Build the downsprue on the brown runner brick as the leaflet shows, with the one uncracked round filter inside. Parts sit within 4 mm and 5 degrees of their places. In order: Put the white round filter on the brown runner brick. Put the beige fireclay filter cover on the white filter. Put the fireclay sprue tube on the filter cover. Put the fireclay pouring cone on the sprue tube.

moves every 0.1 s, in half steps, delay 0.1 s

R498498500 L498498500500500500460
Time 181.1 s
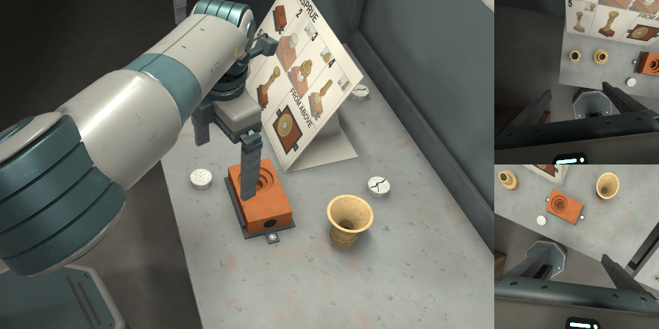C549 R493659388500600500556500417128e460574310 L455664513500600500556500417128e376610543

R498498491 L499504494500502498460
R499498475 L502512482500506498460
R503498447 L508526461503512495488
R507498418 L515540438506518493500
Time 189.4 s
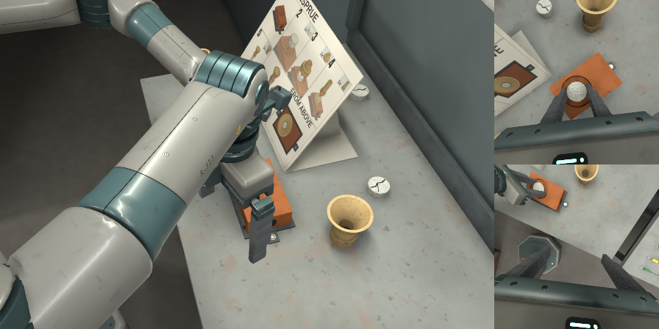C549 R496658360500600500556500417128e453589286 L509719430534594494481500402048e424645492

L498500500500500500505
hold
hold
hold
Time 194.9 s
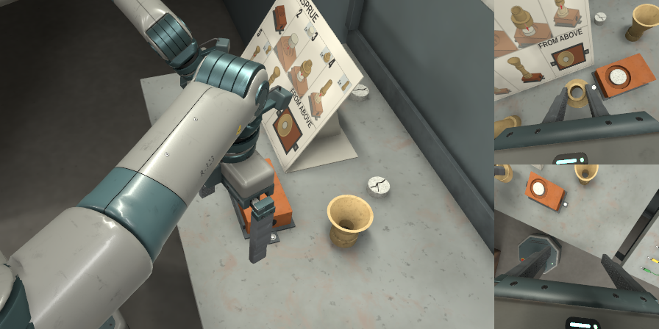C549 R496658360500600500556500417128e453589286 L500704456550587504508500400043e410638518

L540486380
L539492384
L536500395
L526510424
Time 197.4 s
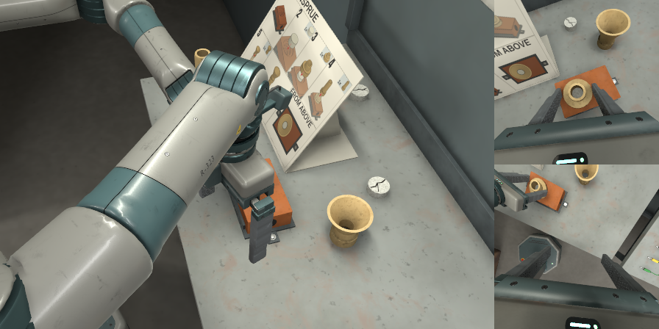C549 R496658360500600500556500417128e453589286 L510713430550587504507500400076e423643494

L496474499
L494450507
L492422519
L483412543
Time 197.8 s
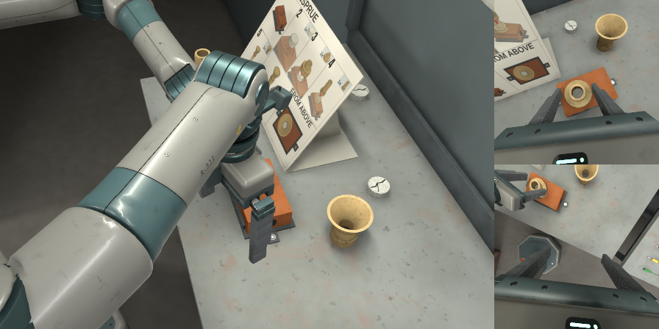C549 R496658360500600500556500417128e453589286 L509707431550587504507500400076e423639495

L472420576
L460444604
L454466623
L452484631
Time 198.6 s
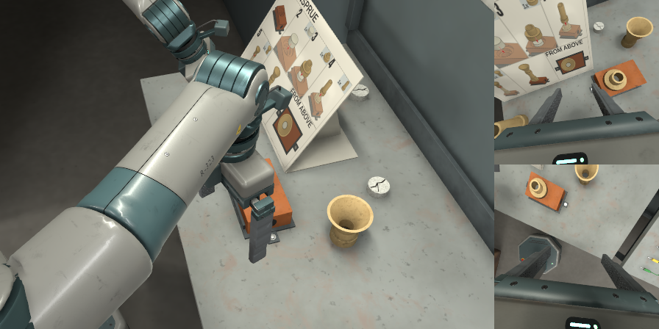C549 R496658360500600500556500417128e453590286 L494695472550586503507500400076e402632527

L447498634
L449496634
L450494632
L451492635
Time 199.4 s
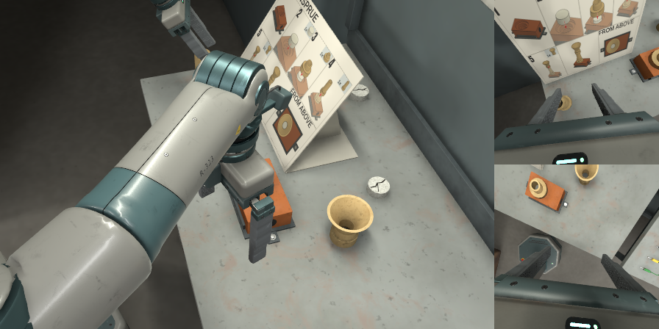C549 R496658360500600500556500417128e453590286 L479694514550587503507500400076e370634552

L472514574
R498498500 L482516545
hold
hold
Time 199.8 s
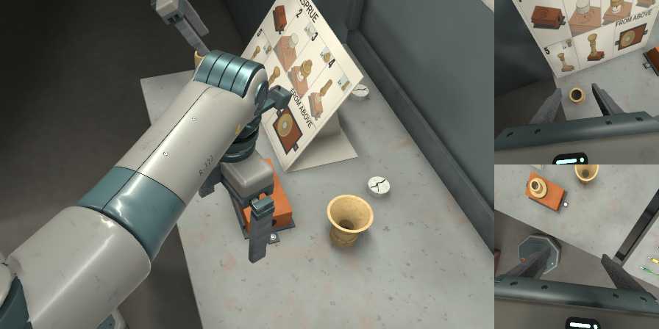C549 R496658360500600500556500417128e453590286 L476697524550587503507500400076e363636555

hold
hold
L498514500
L500532500
L500558500
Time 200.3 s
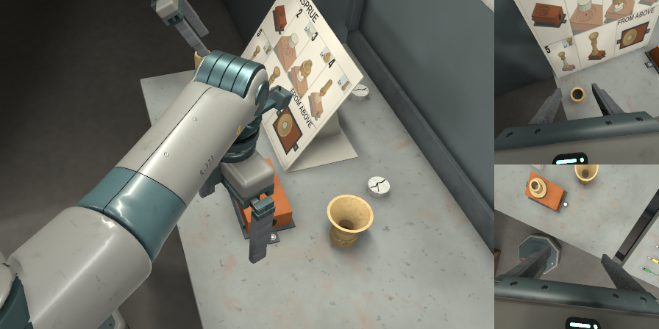C549 R496658360500600500556500417128e453590286 L476700524550587504507500400076e364637555

L500574500
L498574500
L498560500
L496534501
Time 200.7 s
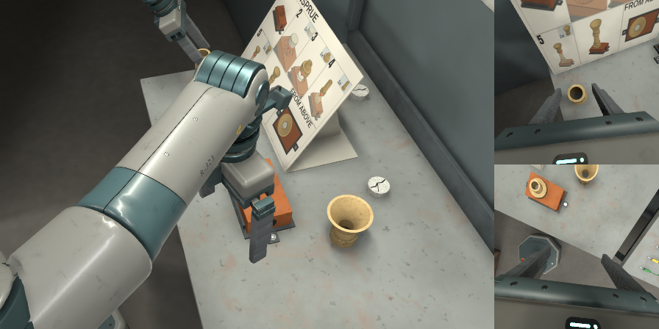C549 R496658360500600500556500417128e453590286 L476711524550587504507500400076e364644554

hold
hold
L498500500
hold
hold
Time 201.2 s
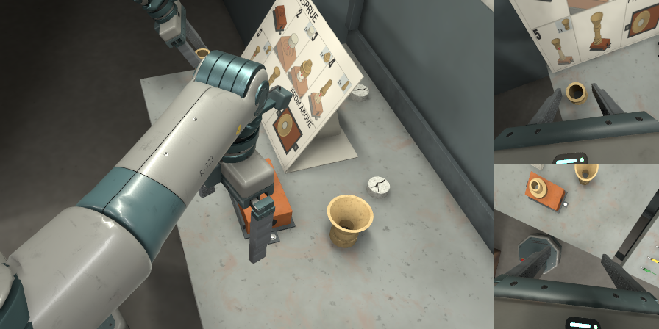C549 R496658360500600500556500417128e453590286 L476713524550587504507500400076e364645554

hold
L496498501500500500460
L496498501500500500460
L498498502500500500463
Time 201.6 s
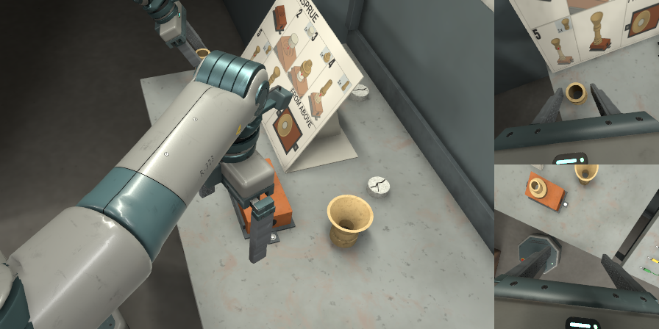C549 R496658360500600500556500417128e453590286 L476713524550587504507500400042e364645554

L498498500
L498496500
L498482500
L499466496
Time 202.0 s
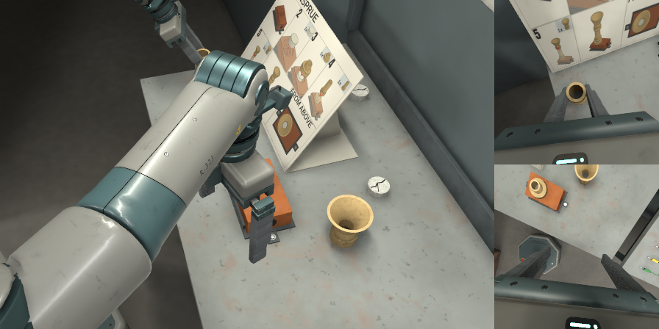C549 R496658360500600500556500417128e453590286 L476713524550587504507500400042e364645554

L507440477
L514426452
L525426419e559456472
Re503500503 L534440395e574460460
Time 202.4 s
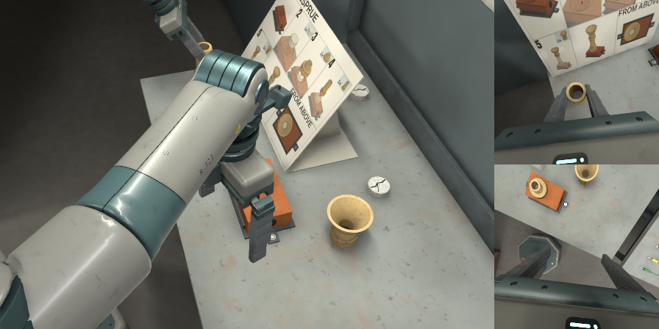C549 R496658360500600500556500417128e453590286 L478703518550587504508500400042e369639553

L540454380
L543466374
L543466372
L541468372
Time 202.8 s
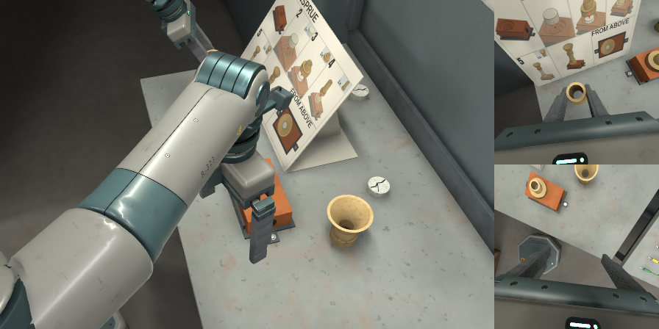C549 R496658360500600500556500417128e453590286 L486696497549587504508500400042e384634544

L541468372
L541468372
L541468372
L541470372
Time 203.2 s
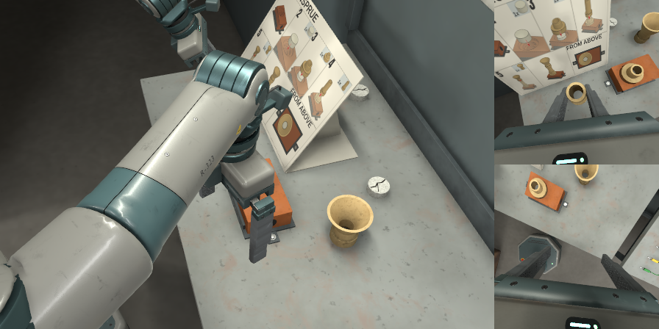C549 R496658360500600500556500417128e453590286 L495691472549587504508500400042e399631531

L542470370
L543468372
L543468372
L541468374
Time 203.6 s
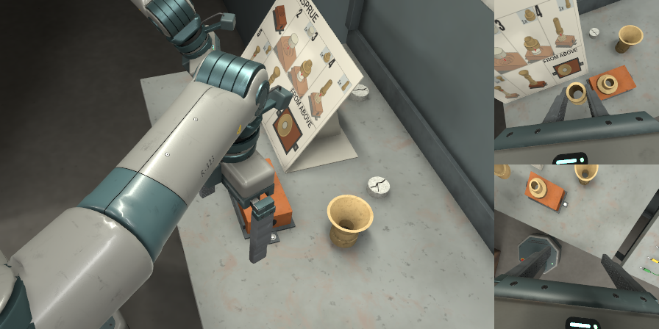C549 R496658360500600500556500417128e453590286 L503686450549587504508500400042e412627514

L538476377
L536486389
L526502418
L515514448
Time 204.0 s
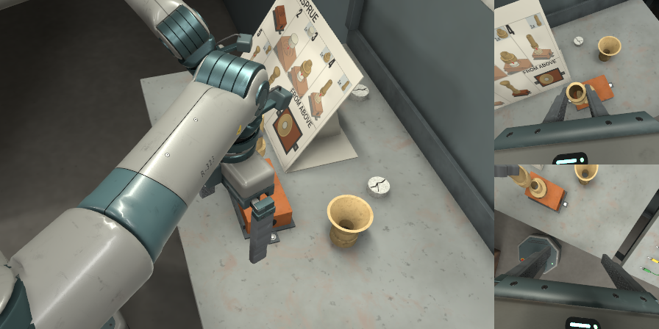C549 R496658360500600500556500417128e453590286 L509684434549587504508500400042e421626496

L505514475
hold
hold
hold
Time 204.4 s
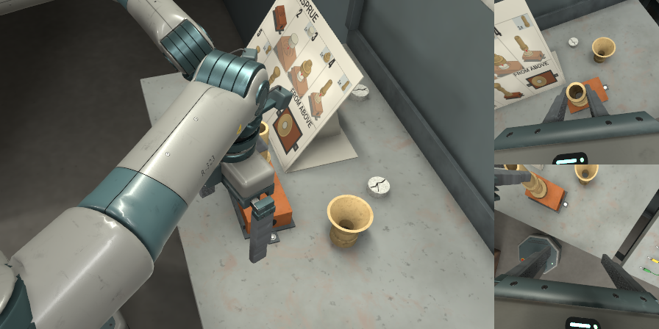C549 R496658360500600500556500417128e453590286 L510687430550587504508500400042e422627494

hold
L498506500
L498514500
L496522501
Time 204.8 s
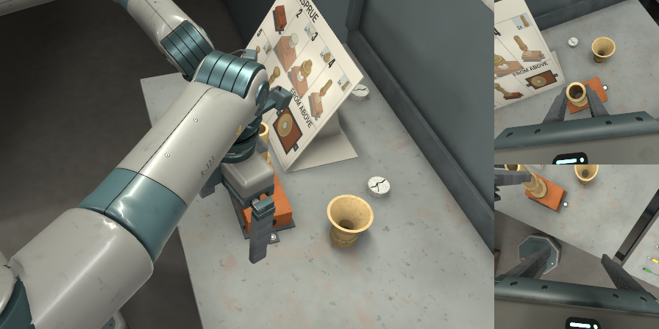C549 R496658360500600500556500417128e453590286 L510688430550587504507500400042e422628494

L496522501
L496522501
L496522499
L496520499
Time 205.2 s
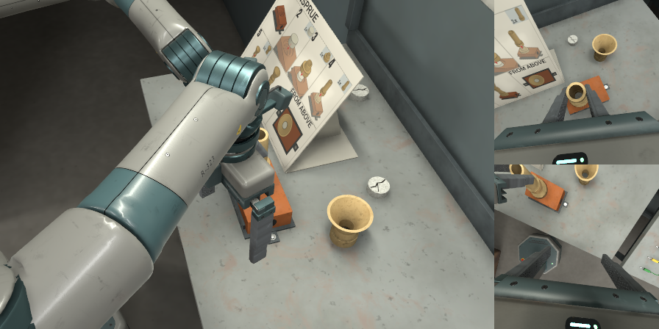C549 R496658360500600500556500417128e453590286 L510692430550587504507500400042e423630494

L496518499
L498510502
hold
hold
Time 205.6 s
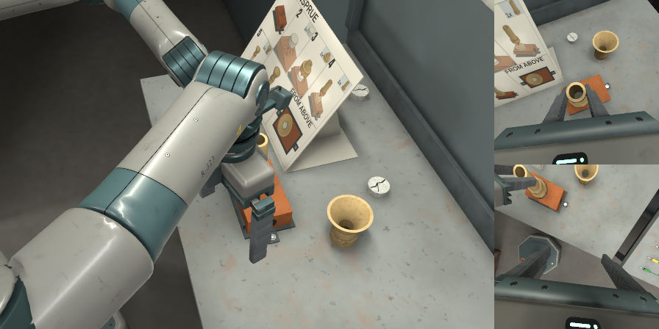C549 R496658360500600500556500417128e453590286 L510695430550587503507500400042e423632494

hold
R496498501500500500496 L496500499500500500540
L496500499500500500540
L496498499500500500540
L498498502500500498540
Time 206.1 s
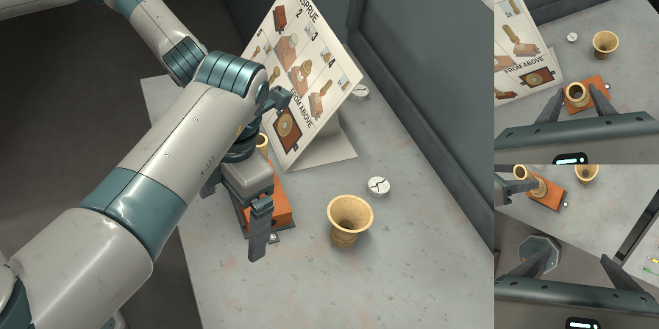C549 R496658360500600500556500417124e453590286 L510695430550587503507500400085e423632494

L498496502500500498538
L498498502
hold
R498498500
R503502503500500498500 L496490499
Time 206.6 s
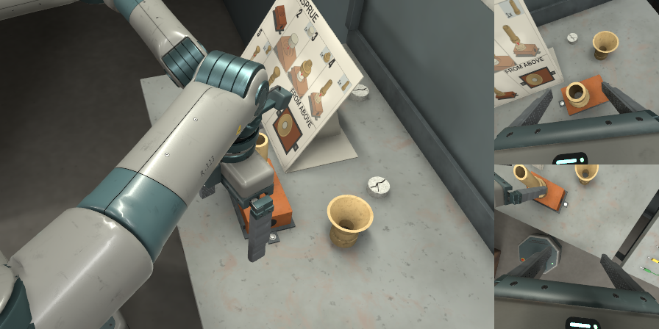C549 R496658360500600500556500417124e453590286 L510695430550586504507500400124e423632494

R514508511503502497500 L496476499
R531520525504504493500 L496452501
R553534540507508487500 L498424502
R572548554510510484500 L490404510
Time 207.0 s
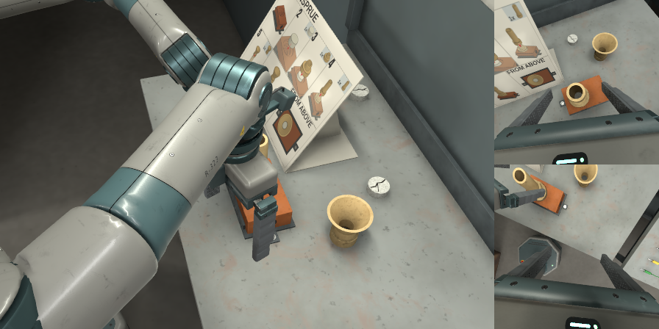C549 R500661362502600501555500417124e456589289 L510691430550586504507500400124e422628494

R588558566512512480500 L477398522
R596562569513512478500 L456412542
R599562572513512476500 L433438566
R599564572514512474500 L415464582
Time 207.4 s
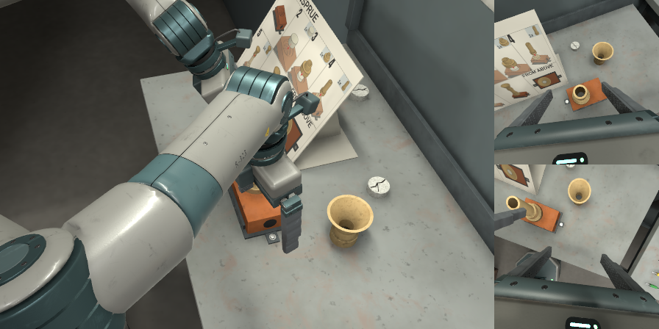C549 R515671373513599507549500413124e463588298 L506675434551586504507500400124e418619501

R601564574514512474500 L405482592
R601564572514512474500 L400492595
R601562572514512474500 L400494595
R602562571514512474500 L400496595
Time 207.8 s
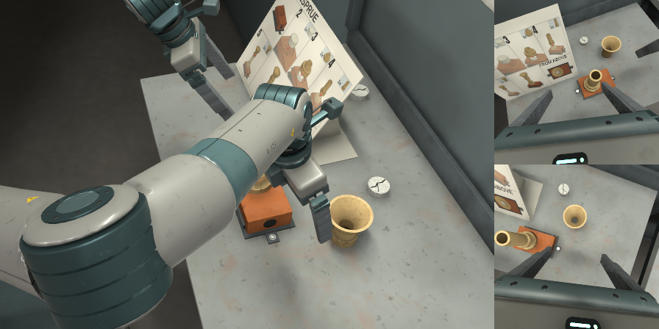C549 R532682385526596512543499410124e472589311 L490672450551586504507500400124e406617519

R602562571512512474500 L400496595
R596562567511512476500 L402496594
R589562564509510477500 L410496587
R569558551508508481500 L423498574
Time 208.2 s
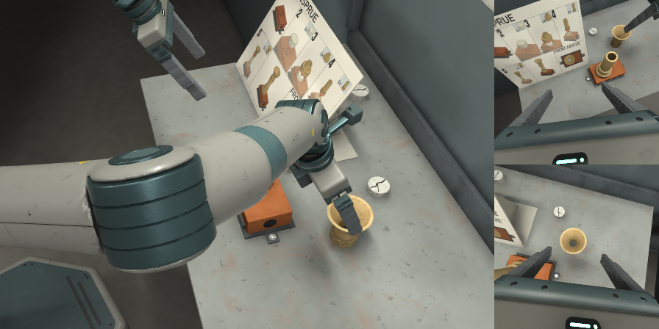C549 R549694397540590515536500407124e481593326 L474671465551586503507500400124e390617535

R546548534505506487500 L441498555
R525534518504504491500 L462498535
L478498518
hold
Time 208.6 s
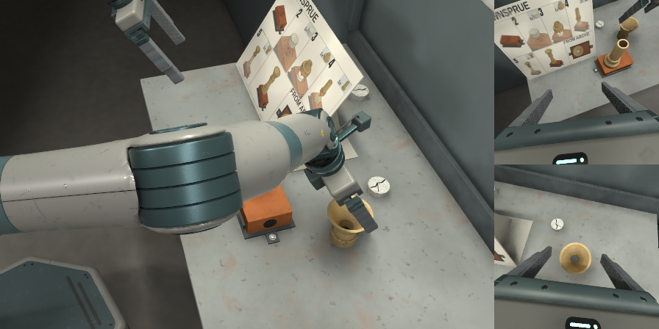C549 R557702403547587516533500406124e485597333 L465671474551586503507500400124e382617542

hold
R498498502
hold
hold
L498498500
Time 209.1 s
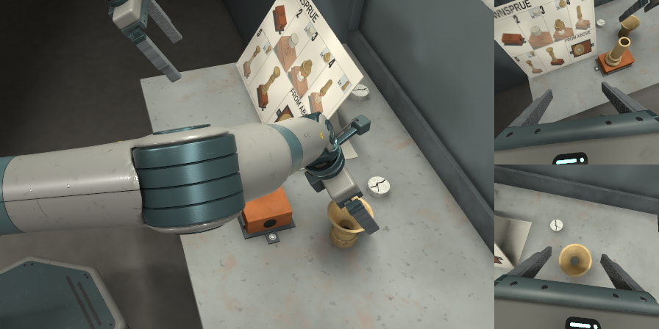C549 R558702403547587516533500406124e485597333 L465671475550586504507500400124e382617542

hold
hold
L498498500
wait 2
R498508500
R498520500
R498540500
